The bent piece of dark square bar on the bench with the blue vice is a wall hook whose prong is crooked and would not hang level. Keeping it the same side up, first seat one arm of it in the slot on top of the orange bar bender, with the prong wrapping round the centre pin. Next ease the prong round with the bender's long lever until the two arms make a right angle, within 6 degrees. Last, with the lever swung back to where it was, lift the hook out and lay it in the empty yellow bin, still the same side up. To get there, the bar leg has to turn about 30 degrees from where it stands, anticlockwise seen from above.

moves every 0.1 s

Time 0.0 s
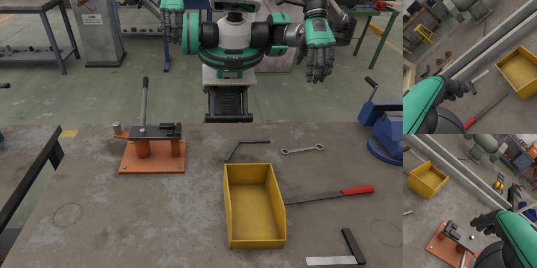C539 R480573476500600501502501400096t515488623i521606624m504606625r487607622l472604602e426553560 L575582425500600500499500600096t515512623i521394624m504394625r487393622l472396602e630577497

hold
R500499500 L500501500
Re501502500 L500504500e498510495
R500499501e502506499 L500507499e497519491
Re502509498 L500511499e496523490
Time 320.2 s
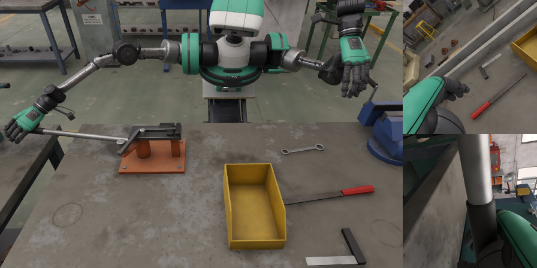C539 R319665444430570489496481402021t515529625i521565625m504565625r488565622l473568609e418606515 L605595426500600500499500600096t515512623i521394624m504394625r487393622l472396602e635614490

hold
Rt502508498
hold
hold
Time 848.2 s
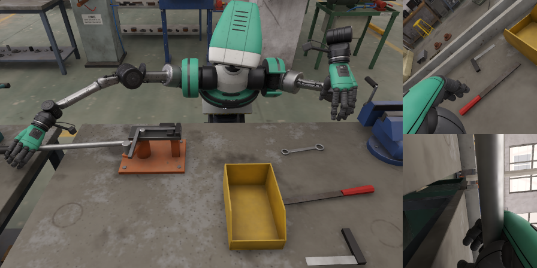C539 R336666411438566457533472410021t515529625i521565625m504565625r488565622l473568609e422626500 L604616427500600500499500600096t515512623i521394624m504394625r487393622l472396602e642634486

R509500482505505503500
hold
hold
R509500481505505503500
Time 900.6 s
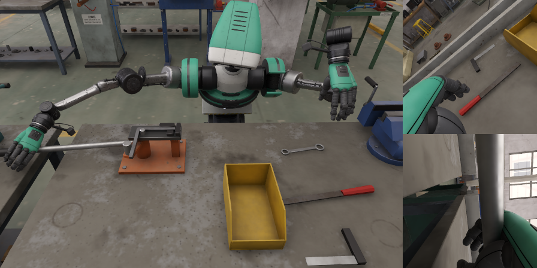C539 R337666408440565454538472412021t516529624i521565625m504565625r488565622l473568609e422630498 L603616426500600500499500600096t515512623i521394624m504394625r487393622l472396602e642634486

hold
hold
hold
hold
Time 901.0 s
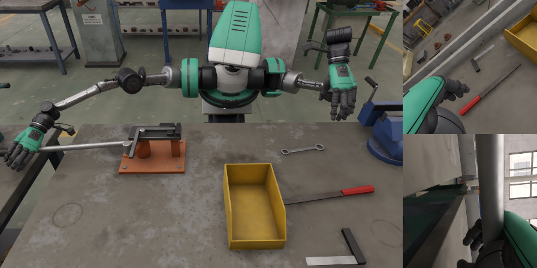C539 R337666408440565454537472412021t516529624i521565625m504565625r488565622l473568609e422630498 L603616426500600500499500600096t515512623i521394624m504394625r487393622l472396602e642634486

hold
hold
hold
hold
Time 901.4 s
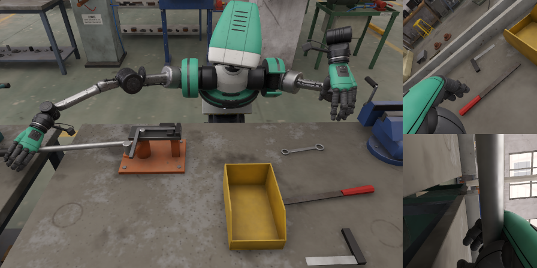C539 R337666408440565454537472412021t516529624i521565625m504565625r488565622l473568609e422630498 L603616426500600500499500600096t515512623i521394624m504394625r487393622l472396602e642634486

hold
hold
hold
hold
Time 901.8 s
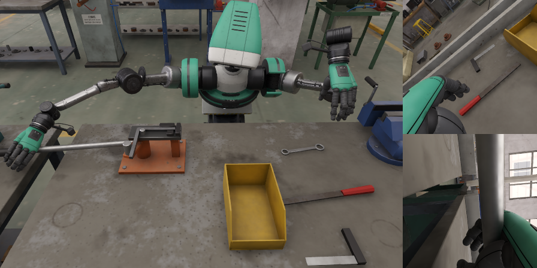C539 R337666408440565454537472412021t516529624i521565625m504565625r488565622l473568609e422630498 L603616426500600500499500600096t515512623i521394624m504394625r487393622l472396602e642634486

hold
hold
hold
hold
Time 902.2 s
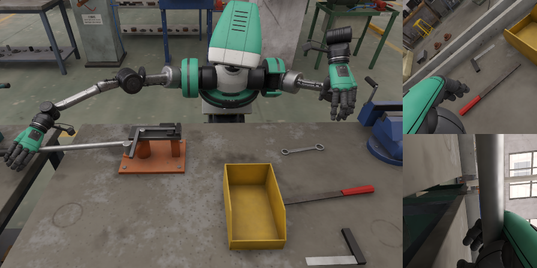C539 R337666408440565454537472412021t516529624i521565625m504565625r488565622l473568609e422630498 L603616426500600500499500600096t515512623i521394624m504394625r487393622l472396602e642634486

hold
hold
hold
R511498480504504504500
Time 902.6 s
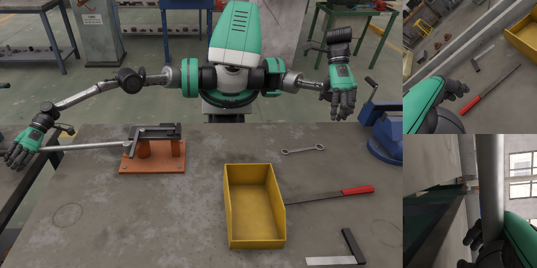C539 R337666408440565454537472412021t516529624i521565625m504565625r488565622l473568609e422630498 L603616426500600500499500600096t515512623i521394624m504394625r487393622l472396602e642634486

hold
hold
hold
hold
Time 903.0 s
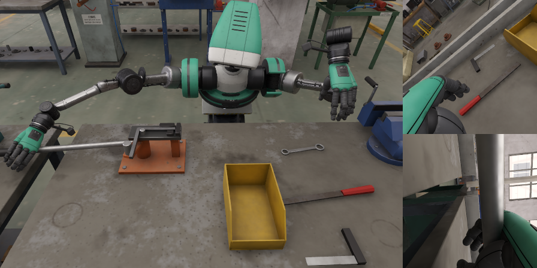C539 R337666407440565453538472412021t516529624i521565625m504565625r488565622l473568609e422631498 L603616426500600500499500600096t515512623i521394624m504394625r487393622l472396602e642634486

hold
hold
hold
hold
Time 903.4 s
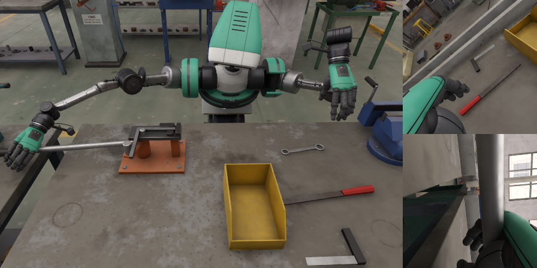C539 R337666407440565453538472412021t516529624i521565625m504565625r488565622l473568609e422631498 L603616426500600500499500600096t515512623i521394624m504394625r487393622l472396602e642634486

hold
hold
hold
hold
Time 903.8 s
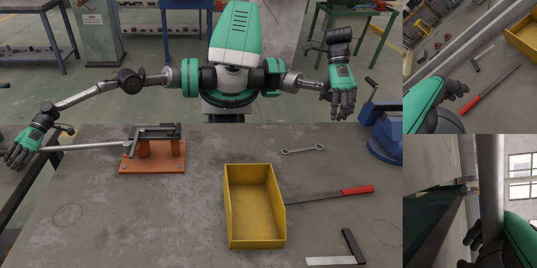C539 R337666407440565453538472412021t516529624i521565625m504565625r488565622l473568609e422631498 L603616426500600500499500600096t515512623i521394624m504394625r487393622l472396602e642634486

hold
hold
hold
hold
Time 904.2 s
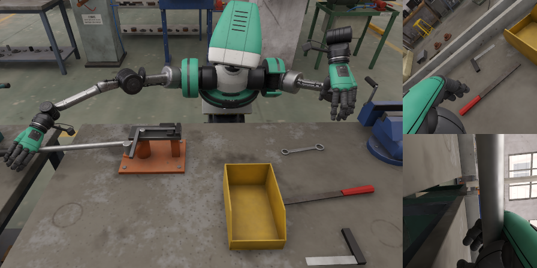C539 R337666407440565453538472412021t516529624i521565625m504565625r488565622l473568609e422631498 L603616426500600500499500600096t515512623i521394624m504394625r487393622l472396602e642634486

hold
hold
hold
hold
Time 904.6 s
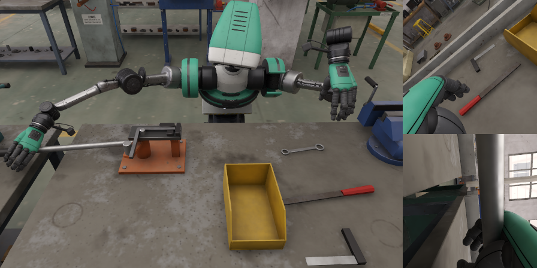C539 R337666407440565453538472412021t516529624i521565625m504565625r488565622l473568609e422631498 L603616426500600500499500600096t515512623i521394624m504394625r487393622l472396602e642634486

hold
hold
Rt500510499
hold
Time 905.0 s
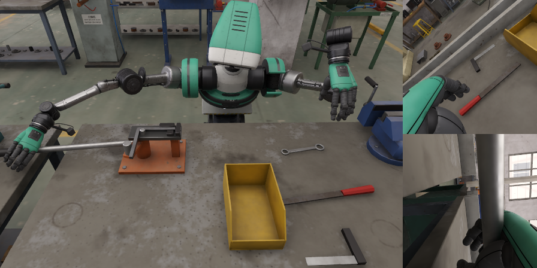C539 R337666407440565453538472412021t516529625i521565625m504565625r488565622l473568609e422631498 L603616426500600500499500600096t515512623i521394624m504394625r487393622l472396602e642634486

hold
hold
hold
Rt500512498
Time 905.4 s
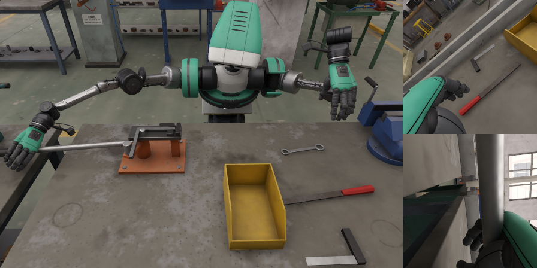C539 R337666407440565453538472412022t516527625i521565625m504565625r488565622l473568609e422631498 L603616426500600500499500600096t515512623i521394624m504394625r487393622l472396602e642634486

hold
hold
hold
Rt500511498
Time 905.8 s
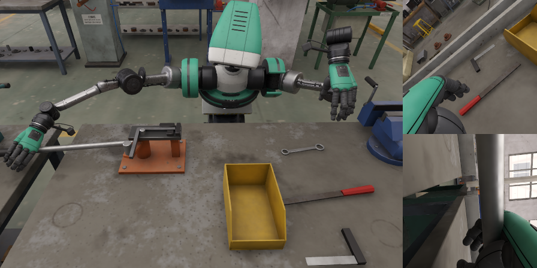C539 R337666407440565453538472412021t516529625i521565625m504565625r488565622l473568609e422631498 L603616426500600500499500600096t515512623i521394624m504394625r487393622l472396602e642634486

hold
hold
hold
hold
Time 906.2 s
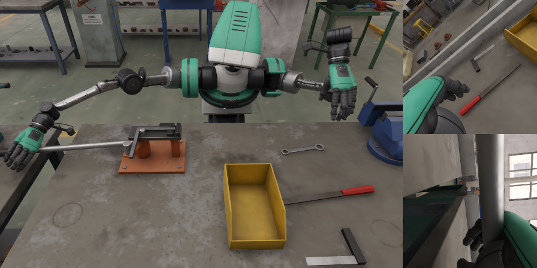C539 R337666407440565453538472412020t516530624i521565625m504565625r488565622l473568609e422631498 L603616426500600500499500600096t515512623i521394624m504394625r487393622l472396602e642634486

hold
Rt500509499
hold
hold
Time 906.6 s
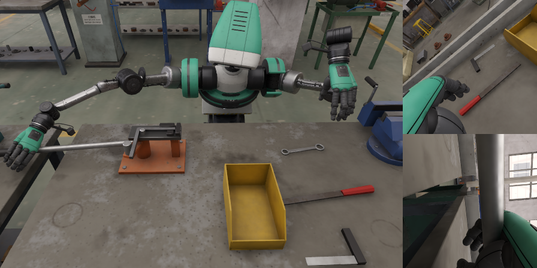C539 R337666407440565453538472412020t516529624i521565625m504565625r488565622l473568609e422631498 L603616426500600500499500600096t515512623i521394624m504394625r487393622l472396602e642634486

R511498480
hold
hold
hold
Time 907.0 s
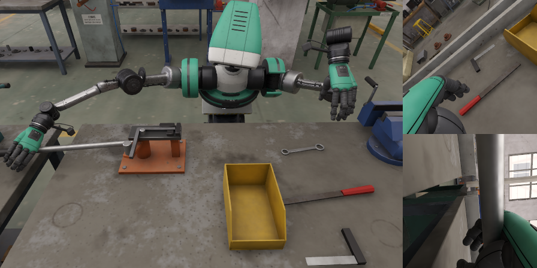C539 R337666407440565453538472412021t516529624i521565625m504565625r488565622l473568609e422631498 L603616426500600500499500600096t515512623i521394624m504394625r487393622l472396602e642634486

hold
hold
hold
hold
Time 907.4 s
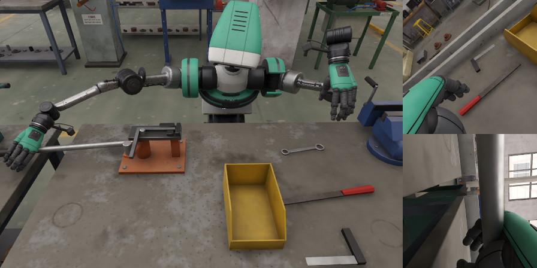C539 R337666407440565453538472412021t516529624i521565625m504565625r488565622l473568609e422631498 L603616426500600500499500600096t515512623i521394624m504394625r487393622l472396602e642634486

hold
hold
hold
hold
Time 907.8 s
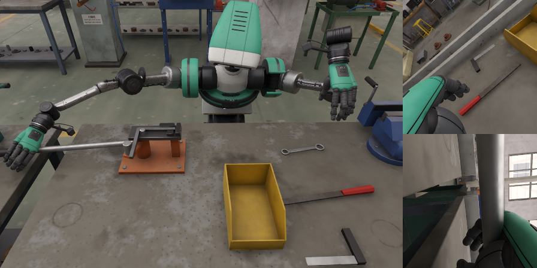C539 R337666407440565453538472412021t516529624i521565625m504565625r488565622l473568609e422631498 L603616426500600500499500600096t515512623i521394624m504394625r487393622l472396602e642634486

hold
hold
hold
hold
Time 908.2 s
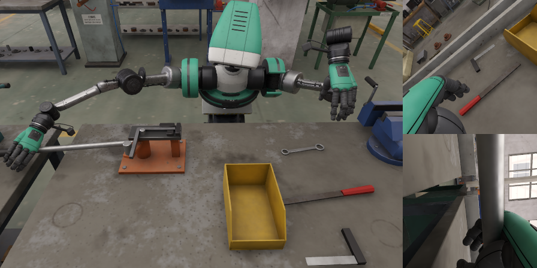C539 R337666407440565453538472412021t516529624i521565625m504565625r488565622l473568609e422631498 L603616426500600500499500600096t515512623i521394624m504394625r487393622l472396602e642634486

hold
hold
hold
hold
